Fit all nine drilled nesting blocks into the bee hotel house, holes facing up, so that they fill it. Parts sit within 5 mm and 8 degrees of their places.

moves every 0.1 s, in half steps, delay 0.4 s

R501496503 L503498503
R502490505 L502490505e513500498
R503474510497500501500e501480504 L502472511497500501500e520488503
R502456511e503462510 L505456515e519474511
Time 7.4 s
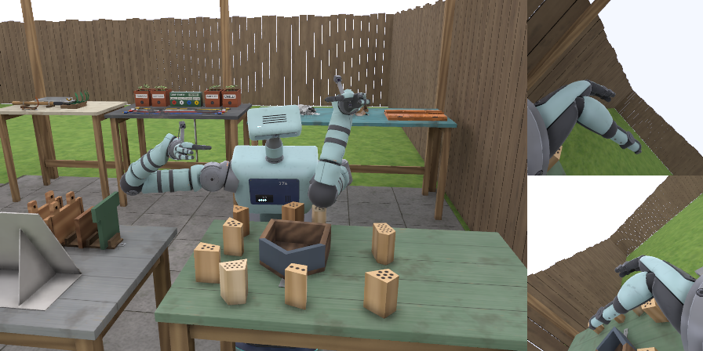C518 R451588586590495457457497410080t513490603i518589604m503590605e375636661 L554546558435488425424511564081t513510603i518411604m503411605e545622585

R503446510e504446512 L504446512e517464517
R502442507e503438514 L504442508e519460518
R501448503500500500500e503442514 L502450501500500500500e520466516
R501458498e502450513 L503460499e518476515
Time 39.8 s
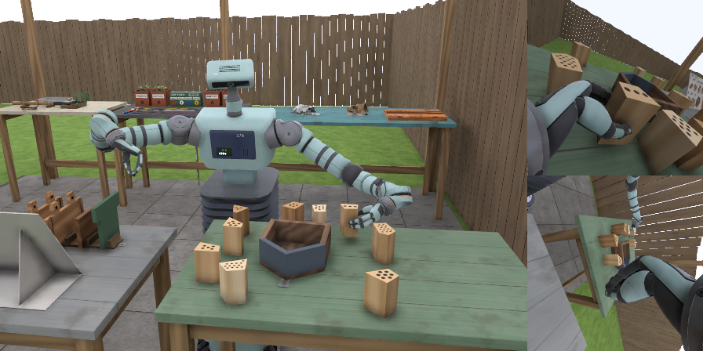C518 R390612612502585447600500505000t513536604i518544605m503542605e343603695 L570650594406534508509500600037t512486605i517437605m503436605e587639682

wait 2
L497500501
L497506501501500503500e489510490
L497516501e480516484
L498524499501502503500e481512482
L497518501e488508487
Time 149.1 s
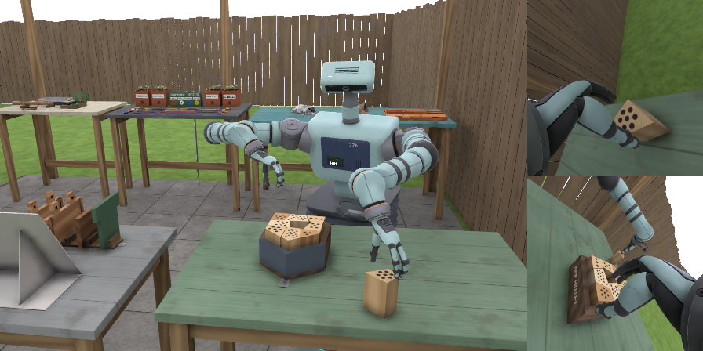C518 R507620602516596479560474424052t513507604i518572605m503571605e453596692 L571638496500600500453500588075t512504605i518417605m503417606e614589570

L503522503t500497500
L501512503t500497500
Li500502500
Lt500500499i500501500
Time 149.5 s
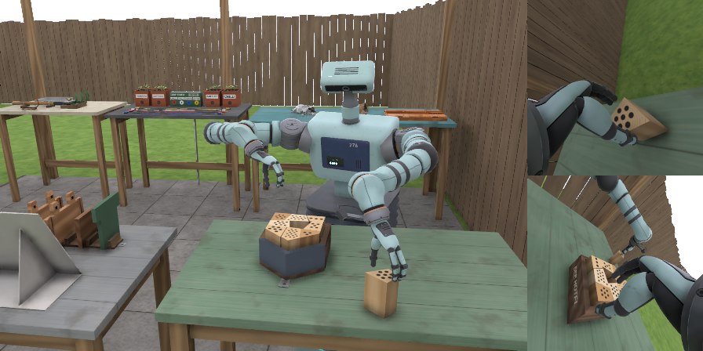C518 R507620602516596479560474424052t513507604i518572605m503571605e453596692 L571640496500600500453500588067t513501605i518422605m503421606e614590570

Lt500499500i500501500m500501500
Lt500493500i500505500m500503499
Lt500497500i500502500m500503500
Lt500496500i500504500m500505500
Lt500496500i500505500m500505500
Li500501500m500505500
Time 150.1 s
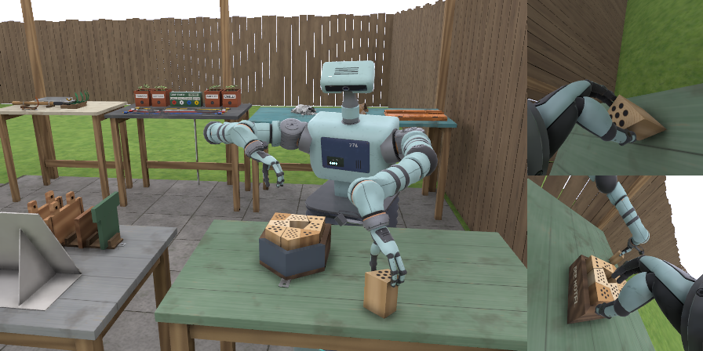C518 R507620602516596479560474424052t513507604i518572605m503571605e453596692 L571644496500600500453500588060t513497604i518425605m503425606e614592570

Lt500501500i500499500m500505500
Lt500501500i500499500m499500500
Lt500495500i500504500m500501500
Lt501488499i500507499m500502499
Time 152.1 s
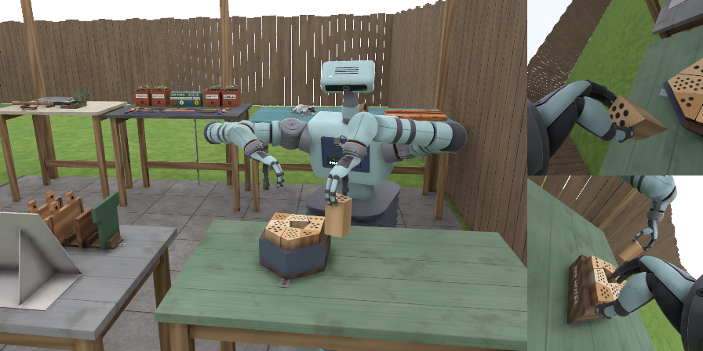C518 R507620602516596479560474424052t513507604i518572605m503571605e453596692 L546607535501600500571500570047t513491604i518430605m503433605e634576571

L450520580502574501500
L465514557502552501500
L482508532502528501500
L495502515502512501500
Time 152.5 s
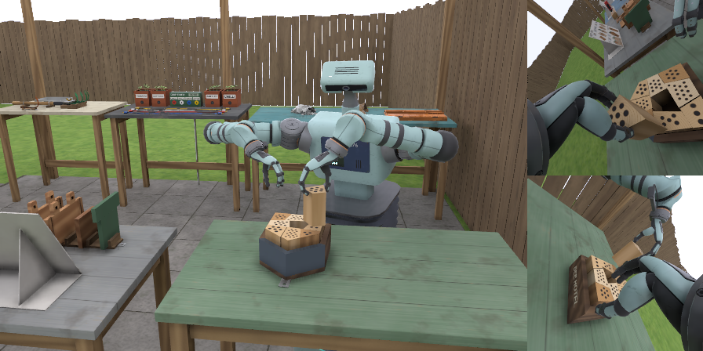C518 R507620602516596479560474424052t513507604i518572605m503571605e453596692 L534608554501600499599499513047t513491604i518430605m503433605e626583569

hold
hold
hold
hold
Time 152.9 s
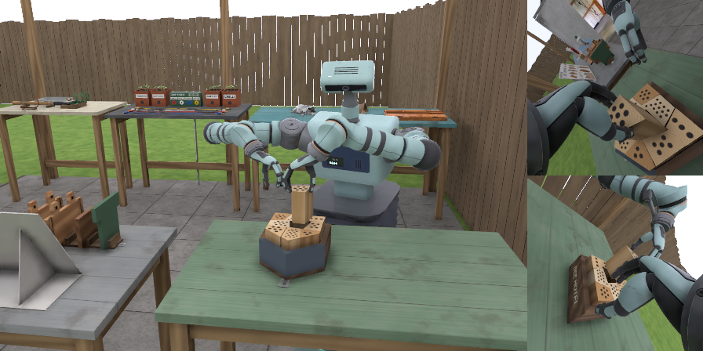C518 R507620602516596479560474424052t513507604i518572605m503571605e453596692 L525612566501600500596499473047t513491604i518430605m503433605e616588570

hold
hold
L504496499
hold
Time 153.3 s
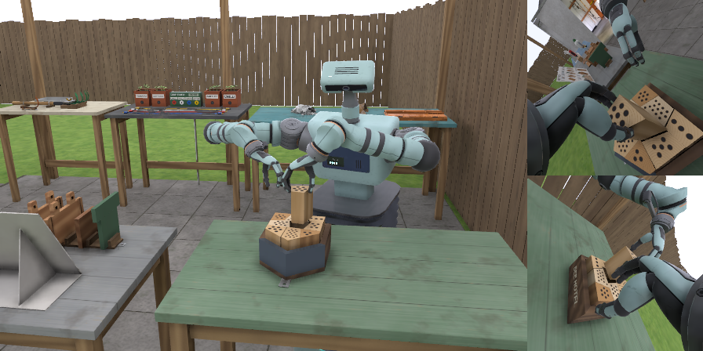C518 R507620602516596479560474424052t513507604i518572605m503571605e453596692 L525612567501600500596499471047t513491604i518430605m503433605e616589570

L502496501
hold
hold
L501498503497502501500
L500504500
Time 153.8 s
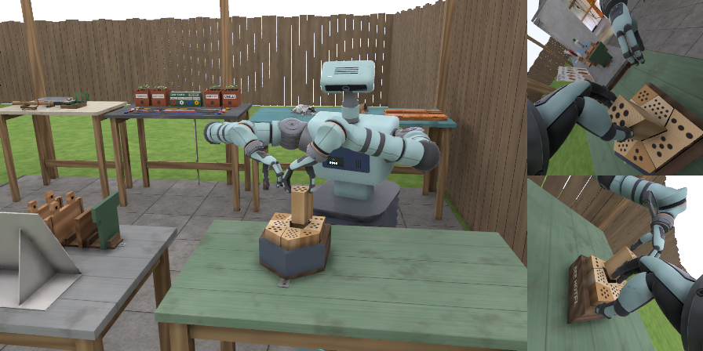C518 R507620602516596479560474424052t513507604i518572605m503571605e453596692 L525612567501600500596499472047t513491604i518430605m503433605e616589570

L500516500
L500528500
L502536501
L502538501
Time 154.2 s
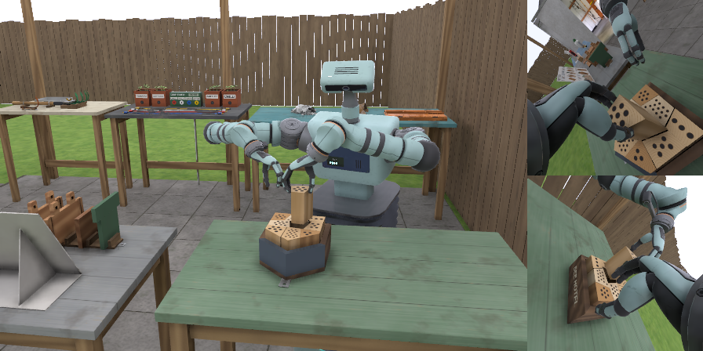C518 R507620602516596479560474424052t513507604i518572605m503571605e453596692 L525613566500600500596500471047t513491604i518430605m503433605e616589570

L502540501
L501540503
L504540501
L504540501
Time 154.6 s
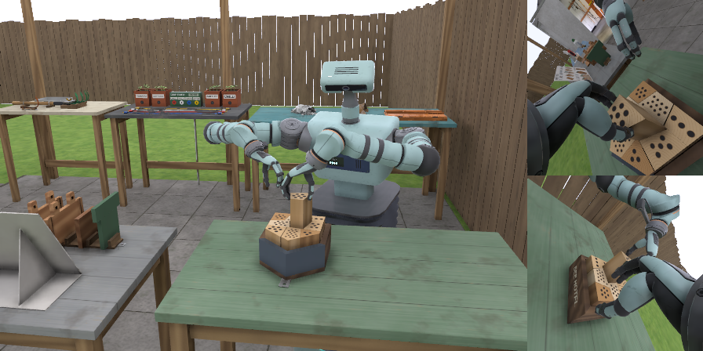C518 R507620602516596479560474424052t513507604i518572605m503571605e453596692 L525619566500600500596500471047t513491604i518430605m503433605e616593569

L501536503
L501532503
L501520503e500508500
L502508501
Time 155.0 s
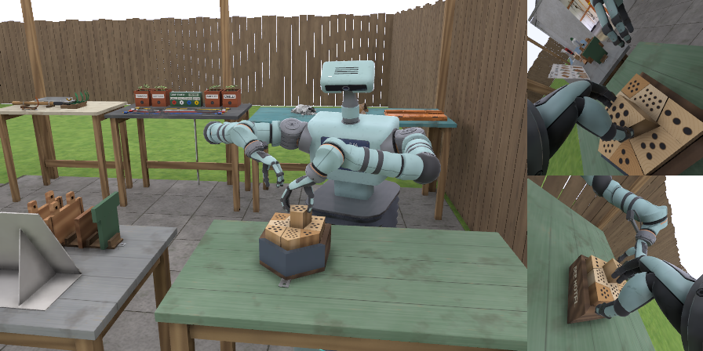C518 R507620602516596479560474424052t513507604i518572605m503571605e453596692 L525629566500600500596500471047t513491604i518430605m503433605e617599569

hold
L504496501
hold
hold
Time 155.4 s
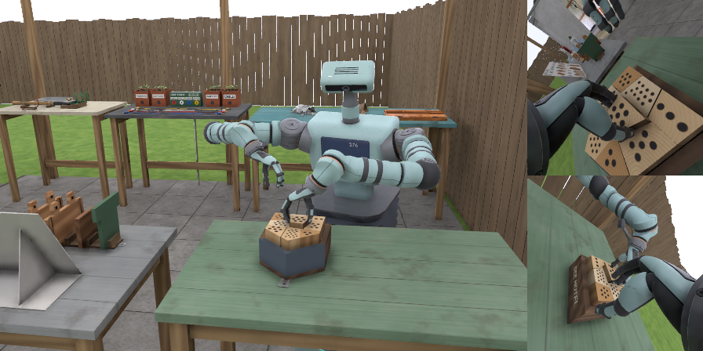C518 R507620602516596479560474424052t513507604i518572605m503571605e453596692 L524636566500600500596500471047t513491604i518430605m503433605e617602569

L501498503t500489499i499507500m501504499
Lt500496500i500502500m500501500
L502498501t500501500i500499500m500499500
Lt500501500i500499500m500499500
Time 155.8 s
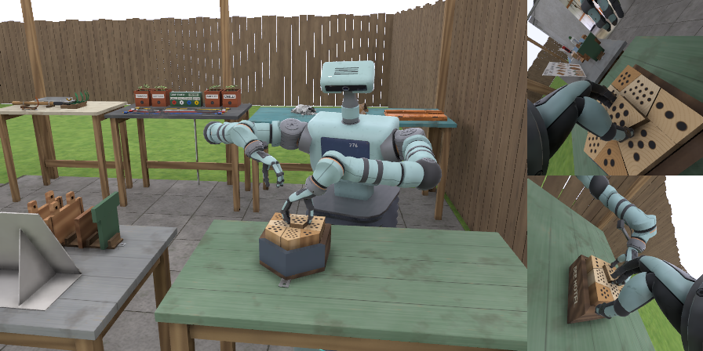C518 R507620602516596479560474424052t513507604i518572605m503571605e453596692 L525637566500600499596500471047t513491604i518430605m503433605e618602569

Lt500502500i500498500m500498500
L503492503t500504500i500496500m500495500
L508482507497500501500t500509500i500491500m500489500
L519466513497500503500t500511500i500489500m500487500
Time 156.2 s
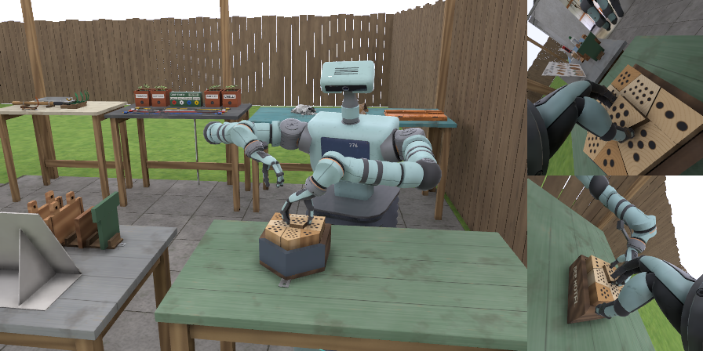C518 R507620602516596479560474424052t513507604i518572605m503571605e453596692 L524637566500600499596500471050t513493604i518429605m503432605e617603569

L537432526495500507500t500508500i500493500
L553400540494502511500
L563390548492502512500
L567396550492500512500
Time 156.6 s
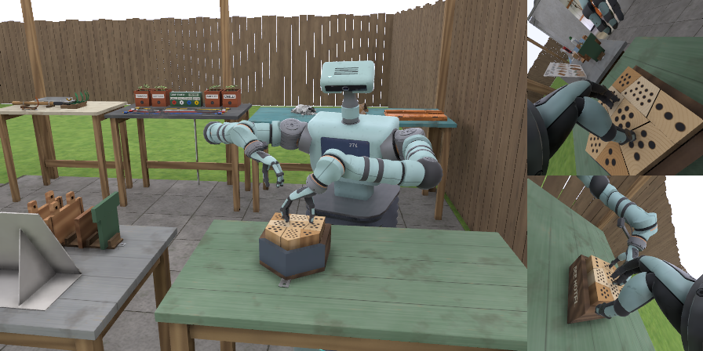C518 R507620602516596479560474424052t513507604i518572605m503571605e453596692 L526635567500600498596500471062t513498604i518422605m503424605e618602569

L569428550492500512500
L567464550492502512500
L564490546493500512500
L559504542494500511500
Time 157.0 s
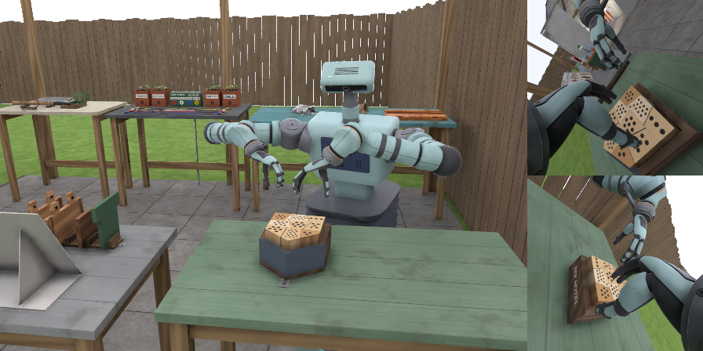C518 R507620602516596479560474424052t513507604i518572605m503571605e453596692 L537614575491599492595506470075t513505604i518417605m503417605e631593568

L544508533495500507500
L525506520
L510502508
hold
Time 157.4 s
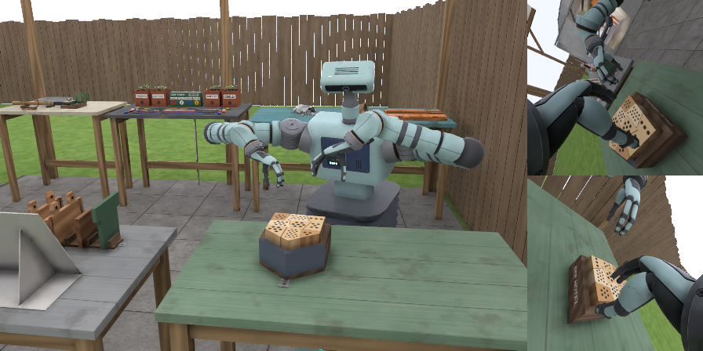C518 R507620602516596479560474424052t513507604i518572605m503571605e453596691 L549608584483598486595513470075t513505604i518417605m503417605e647588570

hold
hold
hold
hold
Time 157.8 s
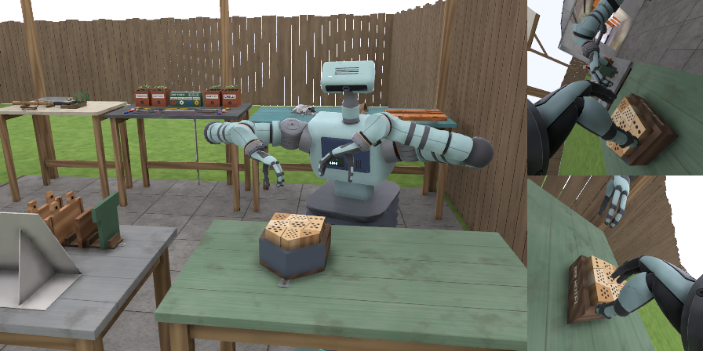C518 R507620602516596479560474424052t513507604i518572605m503571605e453596691 L555610588479597484594515470075t513505604i518417605m503417605e655588572

hold
hold
hold
L501496503499500502500
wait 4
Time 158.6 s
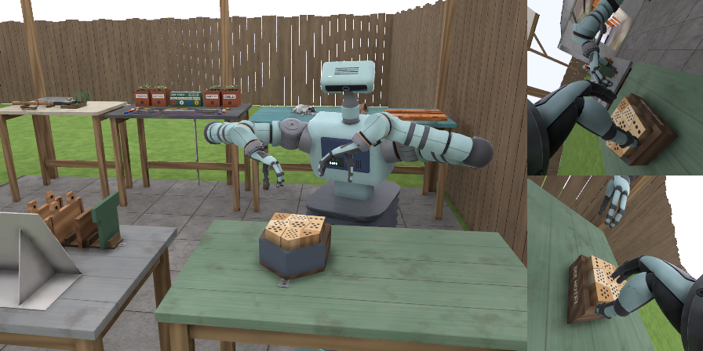C518 R507620602516596479560474424052t513507604i518572605m503571605e453596691 L555610588480597484594515470075t513505604i518417605m503417605e655588572

hold
hold
hold
hold
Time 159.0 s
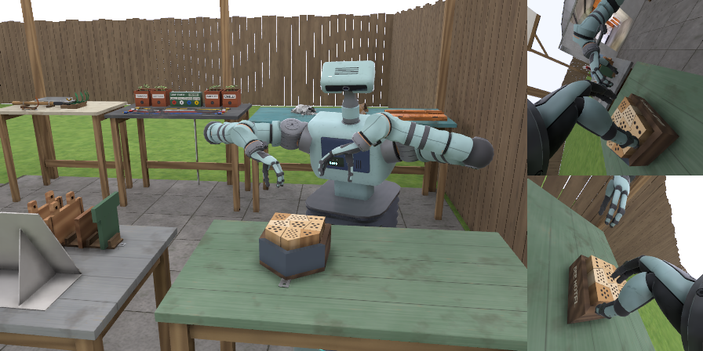C518 R507620602516596479560474424052t513507604i518572605m503571605e453596691 L555609588479596484594516470075t513505604i518417605m503417605e655588572

hold
hold
hold
hold
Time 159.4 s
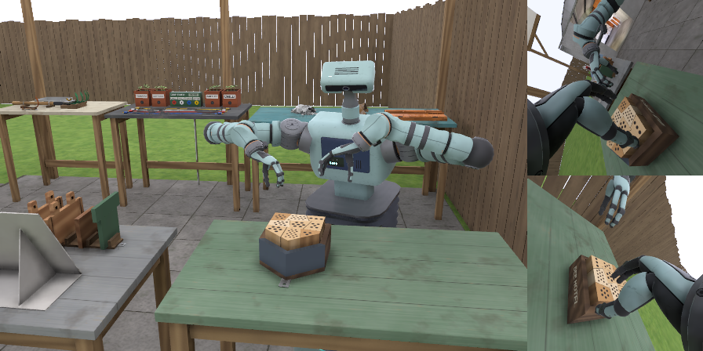C518 R507620602516596479560474424052t513507604i518572605m503571605e453596691 L555609588479596484594516470075t513505604i518417605m503417605e655588572

done
